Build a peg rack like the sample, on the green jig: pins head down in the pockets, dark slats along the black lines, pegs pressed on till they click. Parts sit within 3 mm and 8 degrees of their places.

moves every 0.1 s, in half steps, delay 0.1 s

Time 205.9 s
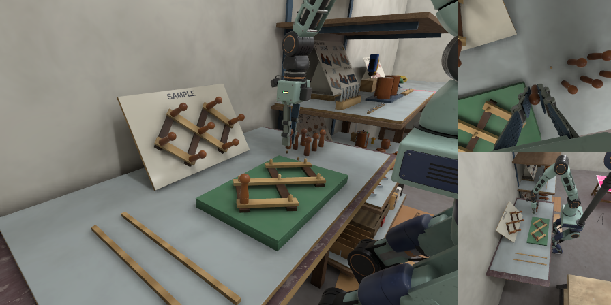C521 R543568450500600501566500575019e573428407

R482486396
R479484395
R478484393
R480484392
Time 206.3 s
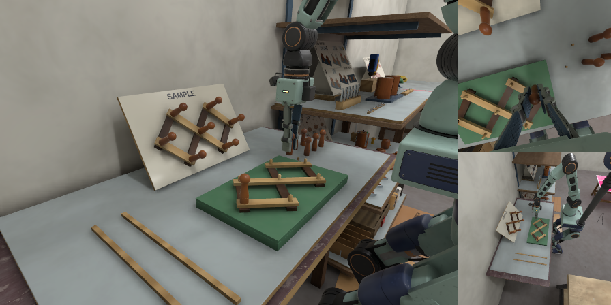C521 R539564427500600501566500575019e577423394

R481484394
R479484395
R481486394
R481486394
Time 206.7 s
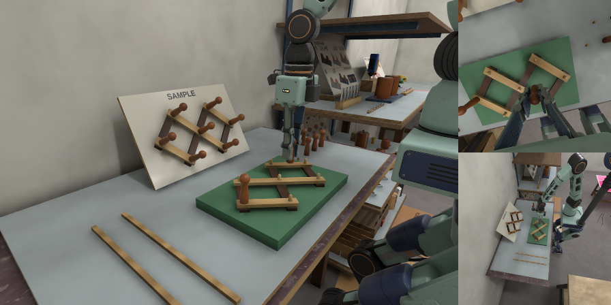C521 R534561404500600501566499575019e581420384

R481488394
R481494398
R485504415e490506466
R490516443
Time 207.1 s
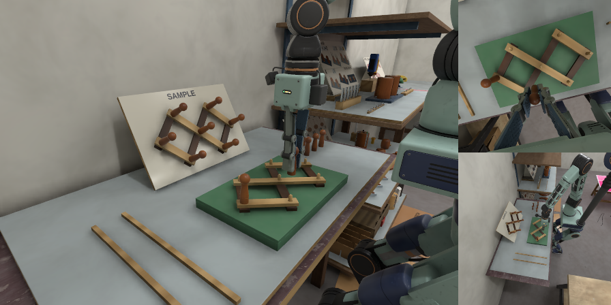C521 R530559381500600501566499575019e583420377

R494522471
R498520489
R499510498
R500504500
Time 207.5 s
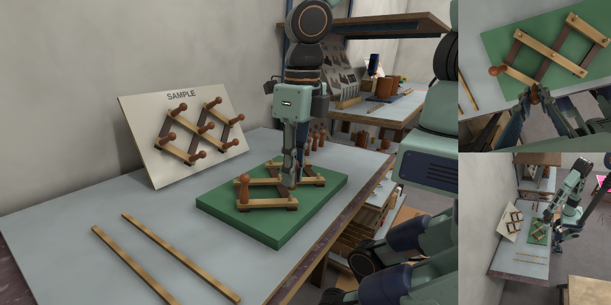C521 R528562373500600500566500575019e579421373

hold
hold
hold
R500508500
R500514500
